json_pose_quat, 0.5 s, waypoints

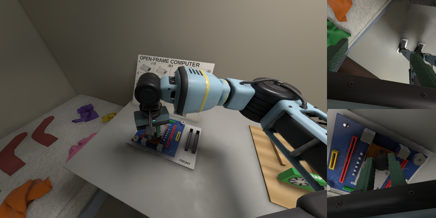R 483 -20 81, 0 0 -100, -11 99 0, 23. L 358 460 103, -1 0 -100, 0 -100 0, 110. Base. Camera 220 -14 444, 74 -13 -66, -17 -99 0
{"right": {"position": [0.483, -0.020, 0.081], "rotation": [0.002, 0.054, -0.999, 0.001], "gripper": 0.023}, "left": {"position": [0.358, 0.460, 0.103], "rotation": [0.002, 1.000, 0.000, -0.003], "gripper": 0.110}, "base": [0.000, 0.000, 0.000]}

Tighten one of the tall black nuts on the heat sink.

{"right": {"position": [0.484, -0.021, 0.081], "rotation": [0.002, -0.450, -0.893, 0.004], "gripper": 0.018}, "left": {"position": [0.358, 0.460, 0.102]}}
